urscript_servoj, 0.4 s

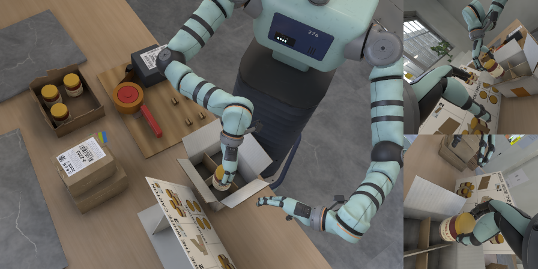R joints 69 31 -52 100 69 -103 76, 543 -20 192, 5 -12 -99, 91 41 0, 45, tips 14 10 105, 18 69 105, 3 67 105. L joints 60 40 -22 65 135 -94 -36, 595 151 237, 4 -42 -91, -10 90 -42, 81, tips 13 10 103, 18 -89 104, 3 -89 105. Torso joints 238. Base. Camera 1031 52 1282, -46 -15 -88, -45 89 8
servoj([1.2054, 0.5389, -0.9066, 1.7453, 1.2127, -1.7930, 1.3301]) # right
rq_move(112) # right
set_thumb([0.014, 0.010, 0.105]) # right
set_index([0.018, 0.069, 0.105]) # right
set_middle([0.003, 0.067, 0.105]) # right
servoj([1.0447, 0.6929, -0.3785, 1.1381, 2.3479, -1.6388, -0.6269]) # left
rq_move(0) # left
set_thumb([0.013, 0.010, 0.103]) # left
set_index([0.018, -0.089, 0.104]) # left
set_middle([0.003, -0.089, 0.105]) # left
set_torso([0.238])
set_base([0.000, 0.000, 0.0000])

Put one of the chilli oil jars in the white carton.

servoj([1.1798, 0.5296, -0.9199, 1.7305, 1.1685, -1.7569, 1.3122]) # right
rq_move(159) # right
set_thumb([0.015, 0.044, 0.095]) # right
set_index([0.017, 0.045, 0.100]) # right
set_middle([0.004, 0.054, 0.102]) # right
set_base([0.000, 0.000, 0.0004])
